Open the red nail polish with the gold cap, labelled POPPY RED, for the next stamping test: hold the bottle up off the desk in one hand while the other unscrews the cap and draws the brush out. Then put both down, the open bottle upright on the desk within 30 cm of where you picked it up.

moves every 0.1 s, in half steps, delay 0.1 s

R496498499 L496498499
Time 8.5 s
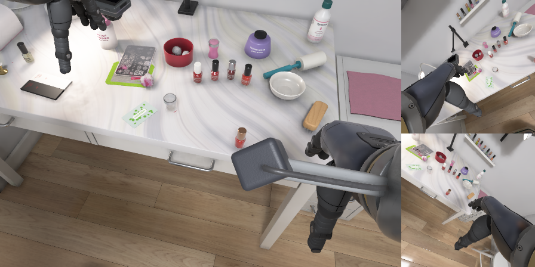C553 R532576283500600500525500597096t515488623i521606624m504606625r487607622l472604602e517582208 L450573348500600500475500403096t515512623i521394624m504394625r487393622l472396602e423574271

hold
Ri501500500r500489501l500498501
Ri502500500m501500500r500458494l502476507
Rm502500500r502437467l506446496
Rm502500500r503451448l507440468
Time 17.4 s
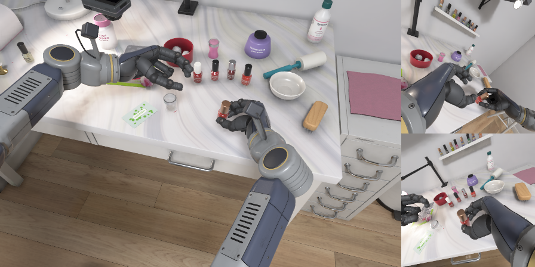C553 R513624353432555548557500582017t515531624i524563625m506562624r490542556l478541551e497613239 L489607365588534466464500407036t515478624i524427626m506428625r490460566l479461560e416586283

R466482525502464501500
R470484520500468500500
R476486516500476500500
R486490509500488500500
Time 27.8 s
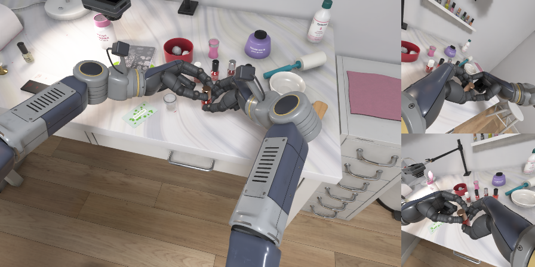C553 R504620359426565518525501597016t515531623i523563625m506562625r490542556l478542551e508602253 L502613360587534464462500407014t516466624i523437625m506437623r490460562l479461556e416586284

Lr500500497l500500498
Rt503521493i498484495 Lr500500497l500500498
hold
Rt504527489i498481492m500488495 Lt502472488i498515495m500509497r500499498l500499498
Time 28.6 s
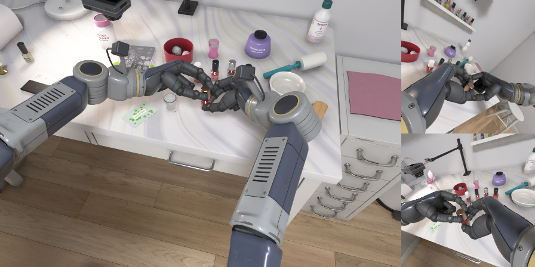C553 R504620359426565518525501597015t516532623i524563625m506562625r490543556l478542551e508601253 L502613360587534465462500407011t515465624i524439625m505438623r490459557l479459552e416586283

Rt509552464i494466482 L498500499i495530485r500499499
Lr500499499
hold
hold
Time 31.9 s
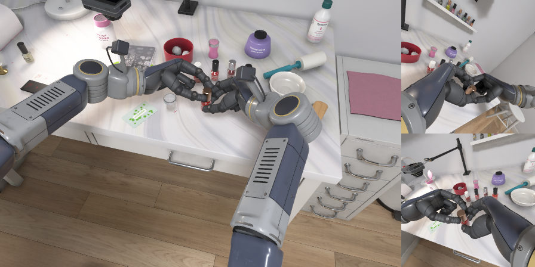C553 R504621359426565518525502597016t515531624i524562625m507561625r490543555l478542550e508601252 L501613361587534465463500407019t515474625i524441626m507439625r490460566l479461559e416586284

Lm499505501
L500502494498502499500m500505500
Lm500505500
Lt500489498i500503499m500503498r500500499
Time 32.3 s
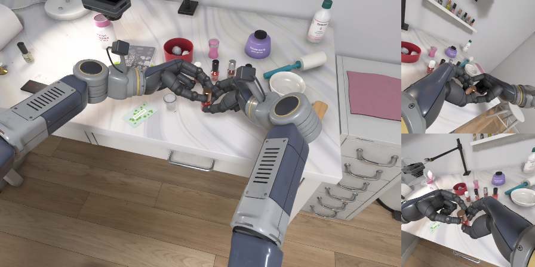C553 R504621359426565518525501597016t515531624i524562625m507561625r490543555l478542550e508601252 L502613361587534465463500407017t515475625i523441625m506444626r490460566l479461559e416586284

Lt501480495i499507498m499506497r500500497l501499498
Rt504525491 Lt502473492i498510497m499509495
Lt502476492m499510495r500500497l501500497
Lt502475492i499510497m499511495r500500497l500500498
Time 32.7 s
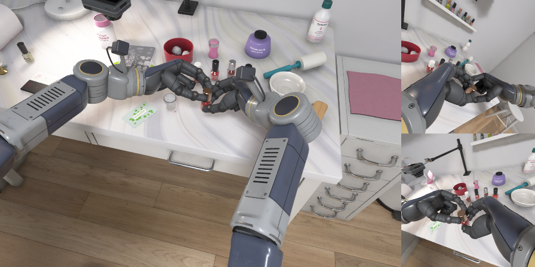C553 R504620359426565518525501597016t514531624i525562625m507561625r490543555l478542550e508601252 L502613361587534464462500407014t515472625i523442625m507444625r490460564l479461558e416586284

Li499510496r500500497l500500498
Lr500500497l500500498
hold
Rt505525491 Lr500499497l500499498
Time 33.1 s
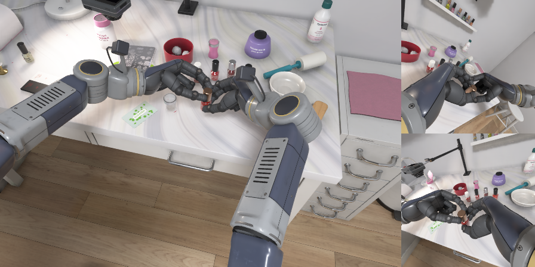C553 R504620359426565518525501597016t515531624i525562625m507561625r490543555l478542550e508601252 L502613361587534464462500407014t516472625i524443625m507444625r490460561l479460555e416586284

hold
Lt500487497i499505499m499506498r500500499l500500499
Lt500501500i500501500m500501500r500501501l500501501
Lt500502500i500499500m500499500
Lt500502500i500497500m500497500r500500501
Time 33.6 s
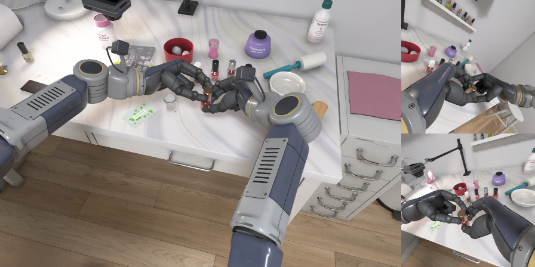C553 R504620359426565518525501597016t515530624i525562625m507561625r490543555l478542550e508601252 L502613361587534464462500407016t515474625i524443625m506444625r490460558l478460553e416586284

Lt500502500i500496500m500495500
Lt500504499i500493500m500488500r500500502l501500502
Rt506525491 Lt500502499i500493500m500486501r500500503l501501502
Lt500498500m500485502r500500504l501501503
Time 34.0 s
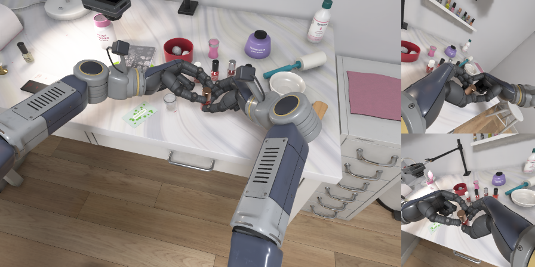C553 R504620359426565518525501597016t515531624i525562625m507561625r490543555l478542550e508601252 L502613360587534464462500408024t515477624i524436625m506441623r490460560l479461555e416586284

Lt500496500m500486503r500499503l500500502
Lm500486504r500499503l500500502
Lm500486504r500500502
Lm500485505r500500502l500500502
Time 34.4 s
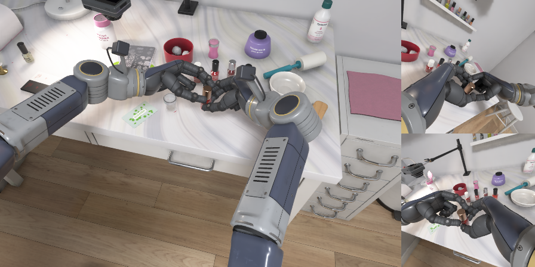C553 R504620359426565518525501597016t517531624i525563625m507561625r490543555l478542550e509601253 L502613360587534464462500408025t515474624i524433625m506437622r491460564l479461558e416586284

hold
Rt502524491i497482494 Lm500484505
Lm500484505
Lt500495500i500505500m500492503
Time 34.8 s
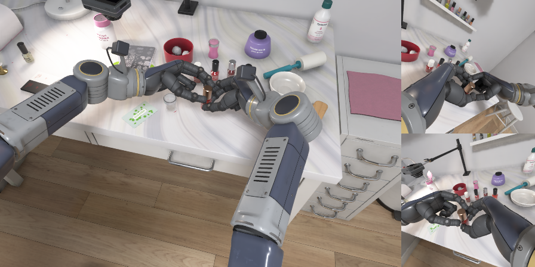C553 R505620359426565519525501597016t518531624i524564625m507561625r490543555l478542550e509601253 L502613360587534464462500408025t515474624i524433625m506436623r491460566l479461559e416586284

Lm500495502
Lt500495500i500502500m500496502
Lt499496500i500498500
Lt499500500i500501500m500496503
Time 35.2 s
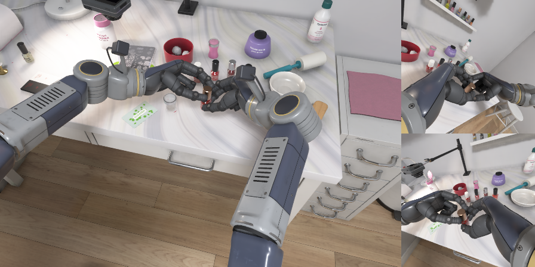C553 R504620359426565518525501597016t517531624i524563626m507561625r490543555l478542550e509601253 L502613360587534464462500408018t516469624i524436626m506438623r491460566l479461560e416586284

Lt500496499i500504499m500498502r499500499l500500499
Lt501492498i499506499m500499501r500500497l501500497
Lr500500497
Lt501491497i499505499m500499501r500500497l501499497
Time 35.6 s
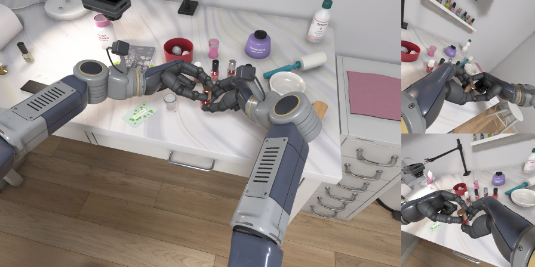C553 R504620359426565518525501597016t517531624i524563626m507561625r490543555l478542550e509601252 L502613360587534464462500407016t515469624i524437625m506439623r490460565l479461558e416586284

Lr500500497l501500497
Li500504499r500500497l500500498
Lr500500497l500500498
Lr500500497l500500498
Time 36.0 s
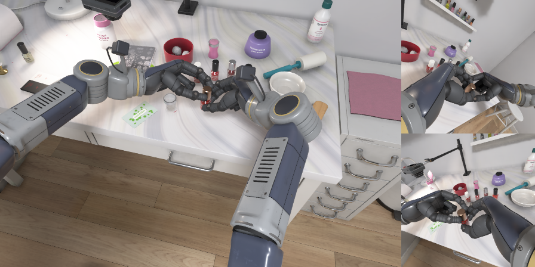C553 R504620359426565518525501597016t517531624i524563626m507561625r490543555l478542550e509601252 L502613360587534464462500407015t515469624i524438625m506440623r490460560l479461554e416586284

Rt501512496i498491497m499494497 Lt501487497i499505499m500500501l500499498
Rt499500500i500499500m500499500 Li499506498r500499498
Rt500499500i500501500m500502500 Lt501486496m500501500l500499499
Rt500498500i501502500m500503500 Lr499499499l500499499
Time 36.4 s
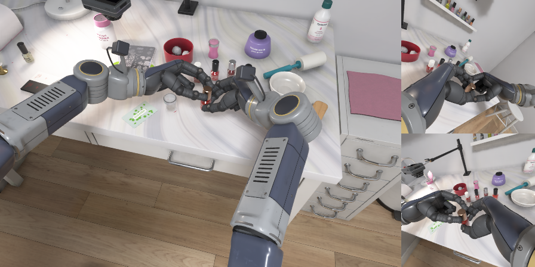C553 R504620359426565518525501597018t516530625i524564626m506562626r490543555l478542550e509601252 L502613360587534464462500407015t516469624i524438625m506440623r491459557l479460552e416586284

Rt500497500i500503500m500504500
Rt500493500i500507500m500508500r500499502l500499501
Rt499494500i500507499m500507500r500496504l501498505 Lt501487496r500498499l500499499
Rr500499505l500499504
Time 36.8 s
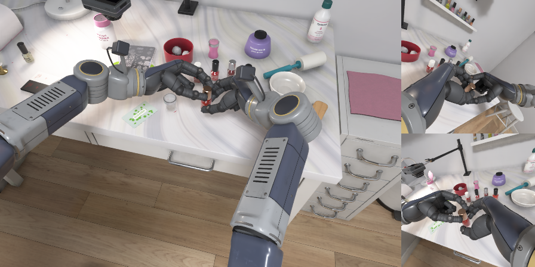C553 R504620359426565518525501597030t516525625i524570626m506569625r490542557l478541551e509601252 L502613361587534464462500407015t515468624i524438625m507438624r490459557l478459551e416586284

Rt499499500i500503499m500501500r500499503l501498504 Lt502492498i499505499
Rr500501504l500499504
R498500499500500504500i500501500r500500504l501499504 L498498499501500498500
R500502500505500515500i500500501 L498498499501500496500
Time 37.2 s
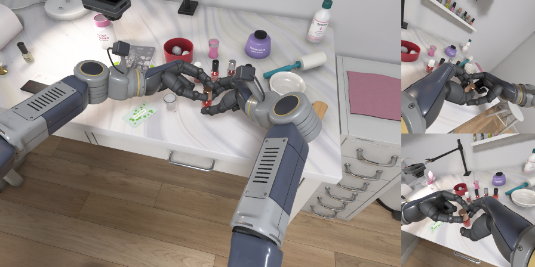C553 R504620359426565518525501597035t515523625i524573625m506571625r490541562l478539557e508601252 L502613361587534464462500407016t515468624i524437626m507438624r490457556l478458551e416586284

R500504500506500522500i500499501r500500502 L496498499502502494500
R501504498506500524500i500498500l500500501 L496498499502502494500
R498504499506500524500i500498500r500499501 L496498499500500494500
R498506499507500524500i500498500r500499501 L497498497500500494500
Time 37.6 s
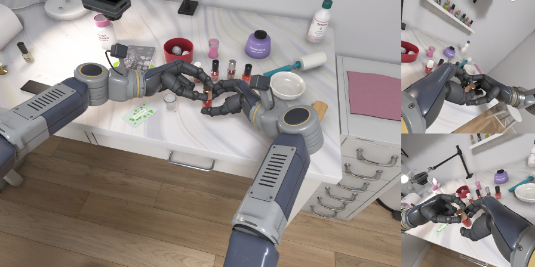C553 R504621359416551521525501597034t515523625i524572625m506571625r490541565l479539559e506603254 L502613361588531464461502408016t515468624i524438626m506438624r490457556l478458551e415586285

R501504498506500517500
R499500497503500508500
R496498499
R496498499
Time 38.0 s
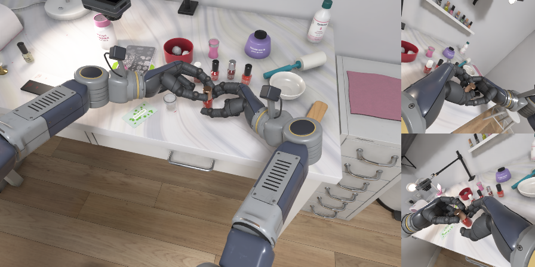C553 R504621359411541522524500597033t515523625i524571625m506571625r490540566l479539560e504604255 L502613361589529464461503408016t515468624i524438626m506438624r490457556l478458551e415586285

hold
hold
R501500498t500501500
R503500499t500505499i500497499m500497499l500500499
R502498501t500502500i500498500m500498500l500501500
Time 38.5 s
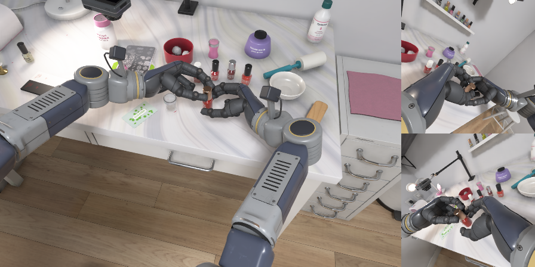C553 R505622359411541522525500597033t515523625i524571625m506571625r490540566l479539560e504604256 L502613361589529464461503408016t515468624i524438626m506438624r490457556l478458551e415586285

Rt500504500i500498500m500498500
Rt500499500i500501500m500501500l500500501
Rt500503500i500497500m500496500
Rt500504500i500496500m500495500
hold
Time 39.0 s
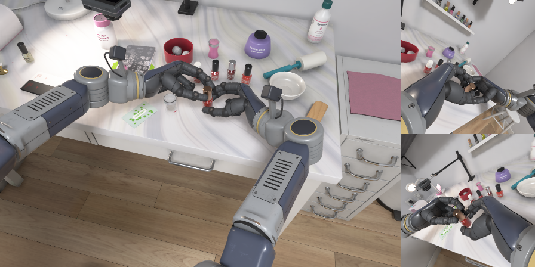C553 R505621360411541522525500597028t515526624i524569625m506569625r490540566l478539560e505604256 L502613361589529464461503408016t515468624i524438626m506438624r490457556l478458551e415586285

Rt500504500i500496500m500495500
Rt500499500i500496500m500499500 Lt503492498m499503498
Rt500501500i500501500
Rt500506498i500499499m500498498l501500499
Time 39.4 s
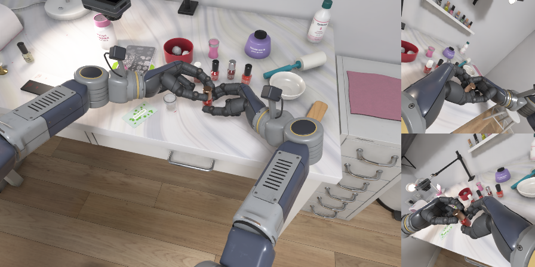C553 R505621360411541522525500597021t515528625i524564626m506564626r490540566l478539560e505604256 L502613361589529464461503408016t515468624i524437626m506438624r490457556l478458551e415586285

Rt500511497i499497499m500495498r500500497l501500497
hold
Rr500500497l501500497
Rr500500497l501500497
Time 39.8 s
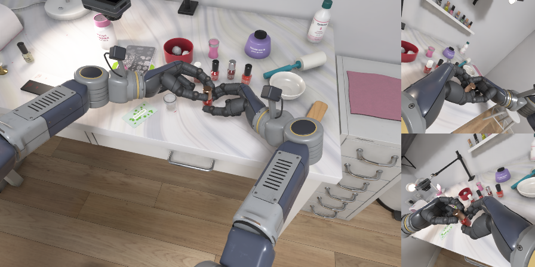C553 R505621360411541522524500597019t515530624i523564625m507564625r490540563l479539558e505604256 L502613361589529464461503408016t516468624i524438626m506438623r490457556l478458551e415586285

Rt501508498r500500497
Rr500500497l500500498
Rt501514496i500494498m499493497l500500498 Lt502488497i499507498m500505498l500500501
Rt503532486i498485494m499484493r499501499l500501499 Lt503475490i498513495m500511495r500501502l501501502
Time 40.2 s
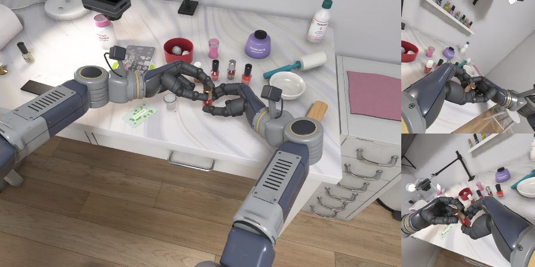C553 R505621360411541522525500597019t515530624i523564625m507564625r491540560l479539554e505604256 L502613361589529464461503408015t516468624i524437626m506438623r490457556l478458551e415586285

Rt507549471i496475489m498475487 Lt506462480i497521491m499517491
Rt509554462i496471486m498472483r500501499l500501499 Lt506459478i496522490m499519490r499500500l501500500
Ri499471486r500501498 Li496523490r500499499
Ri501471486l500501498 Ll500499499
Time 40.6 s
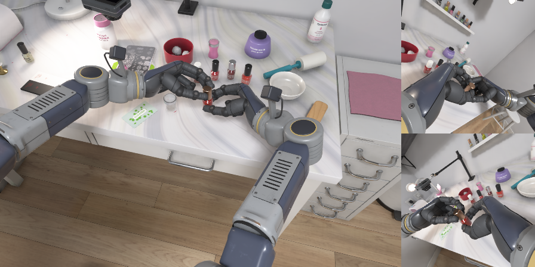C553 R505621360411541522524500597016t515531624i518563624m507563625r490540559l479540553e505604256 L502613361589529464461503408013t515466624i523438625m502439623r490458558l479459552e415586285

Rm498472484 Lt508456474i498527488m505520489r500499499
Rr500501499l500501499 L497500497t509451468i495529486m505523487
Lt509448462i495532483m504525484
R497498497500504500500 L499500497500496500500t509449463
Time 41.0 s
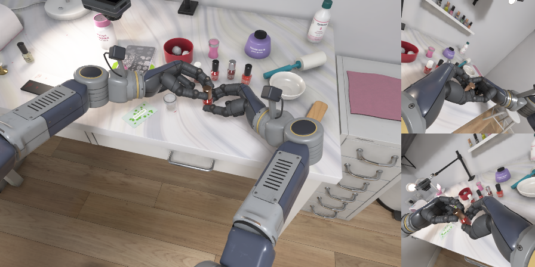C553 R505622360411541522524500597016t516532624i522563625m505563625r490542557l478542551e505604256 L502613361589529464461504408012t516465624i522437626m503439623r490457556l478458551e415586285

R496500494499526497500r499501499 L499498493500476500500m501527483
R494502489501550498500 L498496488497452501500t507451466i495531484m500525484r500500499e522502406
R491498486503562497500 L498492484497436501500t506457474i495528487m500523487l500500499e524492391
R490498487501568496500t509550465i496468484m499470482 L498492484497430501500t507455471i495530486m499525485e518484400
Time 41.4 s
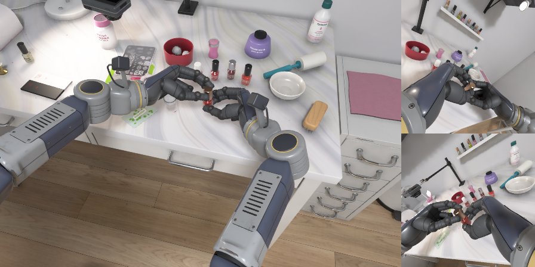C553 R505622359420542544548499588015t513535622i523565626m505565626r490542556l478542551e499611247 L502614360594530486484502401012t514464623i524437626m506438624r490457556l478458551e417587275

R488500491503566499500t512547468i496467483m499466480e412550450 L495494491497432501500t511452466i493532483m498530481
R487500495503556499500m498464478e418538467 L497494497499440502500t513451465
R489498496503548499500t517544470m497463477e420530485 L497494501499448502500m498531480
R491496494503534499500 L494496504500462500500t517452466i493530483m497531479
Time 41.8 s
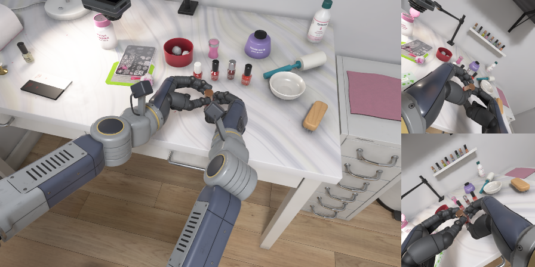C553 R505622359449542575582497557000t508549617i524561625m506558623r490543556l478542551e481622236 L502613359590532528529501404010t507463622i525440625m507436625r490457555l478458550e420584257

R484500496501516498500t511531476i496477488m498474485r500501500 L504494495501480498500t519452466l500500501
R492504499500506500500t511530477i499492497 Lm497533478
R496502500500502500500t512531476i499493498m498473484 Lt519455469i494528484m497531479
Rt504487509i504516509m500498501r500497510l501497508 Lt519460475i495525487m497528482l501500499
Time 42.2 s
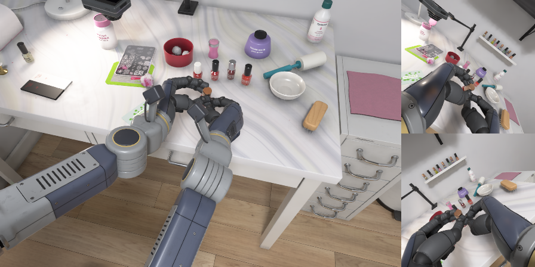C553 R504621359459541581588496547000t511554615i520540616m506559624r490543556l478542551e471625236 L502613359586532540542501409010t508463622i525440625m507436625r490457556l478458551e420584256

Rt504488509i504514509m500496501 Lt519458473i495526486m497529481
Rt504490507i503512508m500495500 Lt520454468i495529484m497532479l501500500
R498498499500500500500i503509506m500492499l500500502 L496498499500500500500t520452465i496531483m497533478
Rt505502499i502508503m499492496 Lm497533477
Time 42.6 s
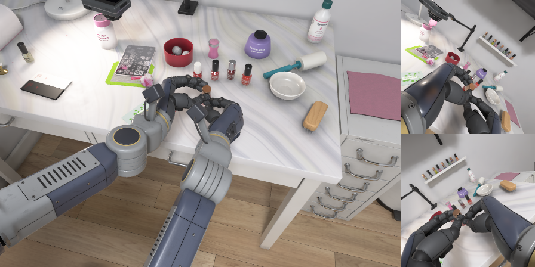C553 R504621358459541581588496547000t511549622i521542621m507558627r490540566l479539559e471625236 L501613360586532541543502410011t509463622i523439625m507436625r490457555l478458550e420584257

R497500501t507526486i500496498m498481489r500501498l500501498 L500498494i495532483
Rt507528483i500495497m498480487r500500497l501500497 Lt517451464m498530479
Rt506522487i500497499m497481489r500500497l501500497
Rt505517490i500501501m496482490r500500498 Lt515451465i495532483m498528481
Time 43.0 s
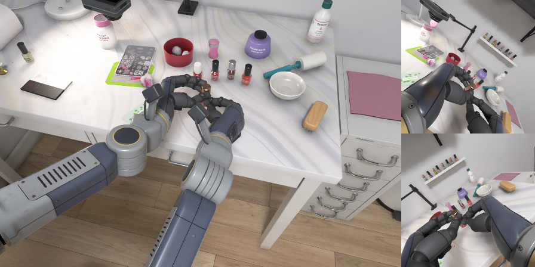C553 R505621358460541582589495546000t513554620i522540619m508559627r490540564l479539557e471625235 L501613361585532541543502410011t514465623i524438626m506439624r490457556l478458551e420584257

R498502495t504509495i501505503m496486493l500501499 Lt514456472i495529486m499525484
R504500484t503488502i503518505m499501496r500500502l500500501 Lt514462478i496525488m499522486
R510500487497488503500t501469505i503528505m502514500l500500503 Lt513467483i497522490m499519488
R512500496493476506500t501466505i502525504m501516500 Lt510469485i496521491m500516490
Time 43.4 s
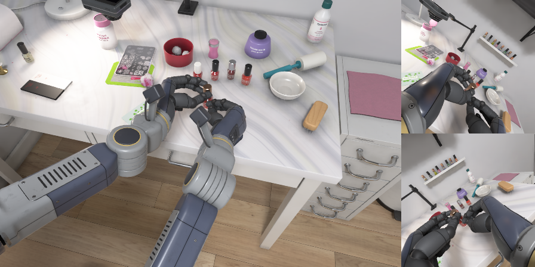C553 R506621356458541581588496547000t514554618i522545620m505559625r490540563l479539557e469625235 L501613360585532541543502410012t519466624i524437626m505441623r490457556l478458551e420584257

R512502503492468503500i503525505r500500502 Lt506472487m499515491
R508504507494464500500i500517502m501505500l500500501 Lt504473489i495520492m498513493
R510500506496464499500i499507500 Lt497478492i500517494m501505498
R508498507498464499500i499502500 Lt492483494i501515495m501500499
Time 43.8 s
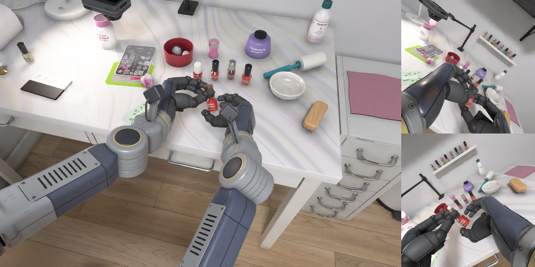C553 R508622356439544566574500567037t515521624i524573625m506573625r490540566l479539559e484621235 L502613360586532541543501410010t527466624i521437626m505447620r490457556l478458551e420584257

R505496509499464497500 Lt491482494i500514495m501500499
R503496510499464497500
R503498510499464497500
R500498511499464497500e550454548 Lt501482494i499512496m500507497
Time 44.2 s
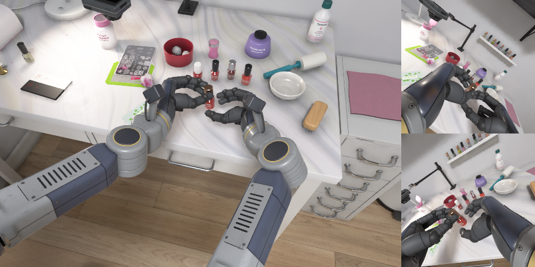C553 R509622358424545546552500585038t515520624i524574625m506573625r490540566l478539559e497613241 L501613360586532541543501410013t517468624i523438625m506441622r490457556l478458551e420584257

R497498514499466497500
R493498512499468497500
R486496507499478497500
R485496505
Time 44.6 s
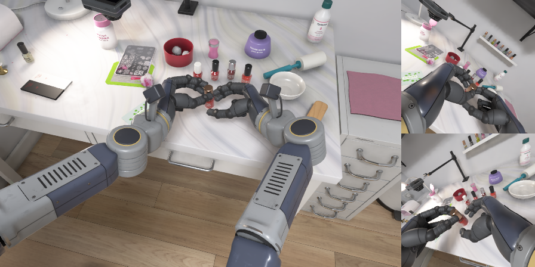C553 R508622360416547527531500595038t515520624i524574625m506573625r490540566l478539559e506603253 L501613360586532541543501410013t516468624i524439625m506441622r490457556l478458551e420584257

R487498501 Li498510497
R487500499
hold
R496498500
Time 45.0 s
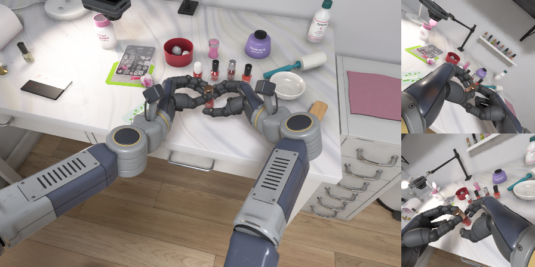C553 R505622360415547524528500596038t515520624i524574625m506573625r490540566l478539559e506603254 L501613360586532541543501410013t516468624i524439625m507441622r490457556l478458551e420584257

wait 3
R499498497
hold
L496496499
hold
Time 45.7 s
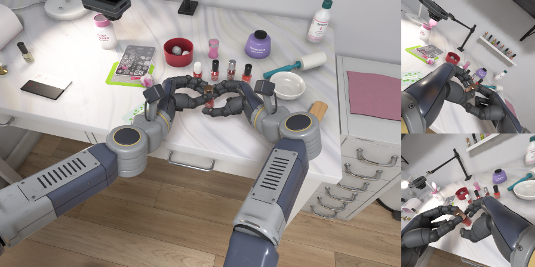C553 R505622361415547524528501596038t515520624i524574625m506573625r490540566l478539559e506603254 L501613360586532541543501410013t516468624i524439625m507441622r490457556l478458551e420584257

hold
R496494500506500496500t500502500i500498500m500497500
R495492502507500492500i500499500m500499500
R497492501504500495500t500507499i500497500m500497499r500500498l501500498
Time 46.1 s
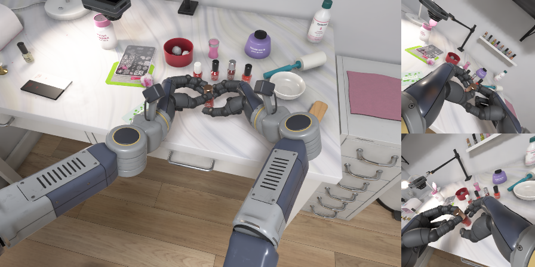C553 R505622361416548524528500596038t515520624i524573625m506573625r490540566l478539559e506603254 L501613360586532541543501410013t516468624i524439625m507441622r490457556l478458551e420584257

R498496499t499500500i500500501m500499500r500500501l501500500
Rt500503500i500498500m500497500r500500499l500500499
Rt500500501i500497500r500500501l500500501
Rt500503500i500494499m500495500
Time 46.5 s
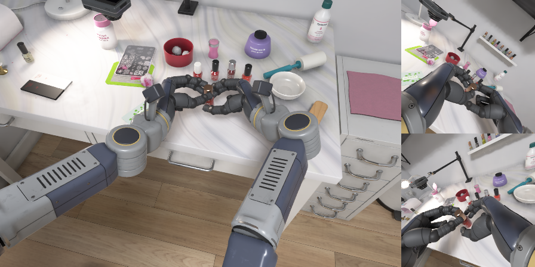C553 R505621361417549526528496596031t515524624i524571626m506569625r490540565l479539559e506603254 L501613360586532541543501410013t516468624i524439625m507441622r490457556l478458551e420584257

Rt500504500i500495500m500496500
Rt500504500i500495500m500495500
Rt500503500i500496500m500495500 Lm499506498
Rt500501500i500495500m500495500
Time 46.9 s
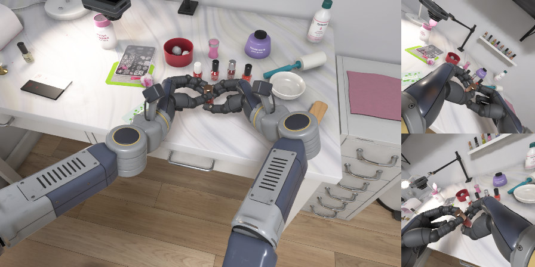C553 R505621361417549526528496596022t515528624i524564625m506564625r490540566l479539559e506603254 L501613360586532541543501410013t516468624i524439625m506441622r490457556l478458551e420584257

Ri500499500m500499500
Rt500506498i500498499m500499498r500500499l500500499
Rt501510498i499497499m500498498r500500497l500500497
Rl501500497
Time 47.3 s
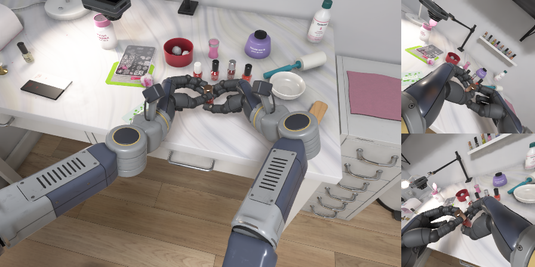C553 R505621361417549526528496596020t515528624i524563625m506563625r490540565l479539559e506603254 L501613360586532541543501410013t516468624i523439625m506441622r490457556l478458551e420584256

Ri499496499m500496499r500500497
Rr500500497l501501498
Rl500500498
Rr500500497l500500498
Rt501509497i500495498m500495498l500500498 Lt501486496i499508497m500505498
Rt501511497i499494498m500494498r500501497l500501498 Lt500495499i500503499m500502499
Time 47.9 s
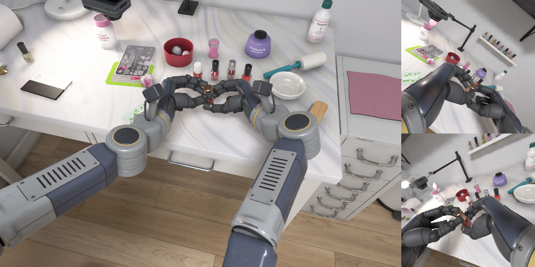C553 R505621361417549526528496596019t515529624i523563625m506563625r490540560l479540554e506603254 L501613360586532541543501410013t516468624i523438625m506441623r490457556l478458551e420584257

Rt501512497l500501498 Lt500501500i500499500m500499500
Rr500501498 Lt500502500i500498500m500497500
Rr500501499l500501499 Lt500503500i500497500m500496500
Lt500504500i500496500m500495501
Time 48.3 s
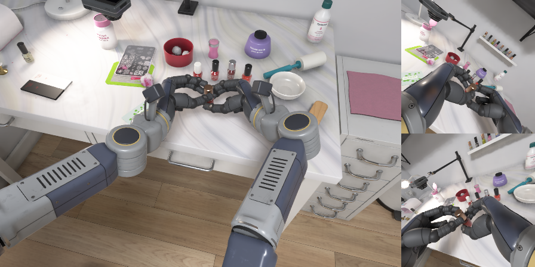C553 R505621361417549526528496596019t515529624i523563625m507563625r490541558l478541552e506603254 L501613360586532541542501409016t515469625i524437626m506440622r490457556l478458551e420584257

Lt500505500i500494500m500494502r500502504l500502504
Rr499501499 Li500496500l500501503
Lr500502507l501502506
Lm500498501r500500504l500501503
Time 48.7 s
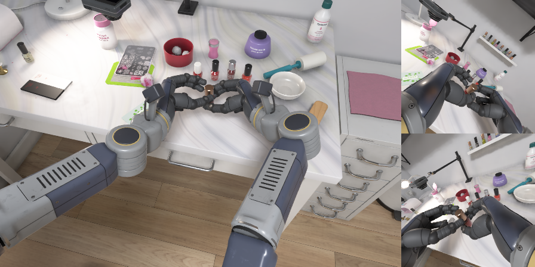C553 R505621361417549526528496596019t515529624i523563625m507563625r490542557l478541551e506603254 L501613360586532541543501410028t515475625i524431625m506433624r490459559l478459553e420584257

L498498499500502500500r500500504l500500503
R496498499501500503500 L498498499498514499500l500500502
R496500499500500506500 L497496503496526499500r500500502
R496500499498498506500 L496496505498534499500
